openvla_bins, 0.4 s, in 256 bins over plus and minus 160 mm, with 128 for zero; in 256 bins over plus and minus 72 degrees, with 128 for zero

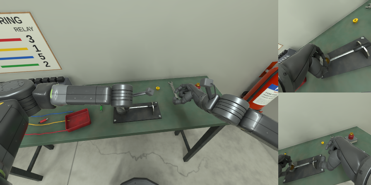R 153 16 537, -71 24 66, 37 -67 64, 15, tips 17 26 106, 17 68 108, 6 44 74, -10 40 66, -22 39 60. L -64 70 598, 1 69 72, 25 70 -67, 2, tips 18 -34 106, 18 -58 108, 6 -45 63, -11 -43 56, -22 -42 51. Head 2 45. Camera 1406, 0 -69 -72

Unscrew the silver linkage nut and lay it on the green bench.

128 128 128 128 128 128 40 128 128 128 128 128 128 128 128 128 128 128 128 128 128 128 128 127 128 129 169 170 20 128 131 128 128 124 128 128 128 128 128 128 128 128 128 128 128 128
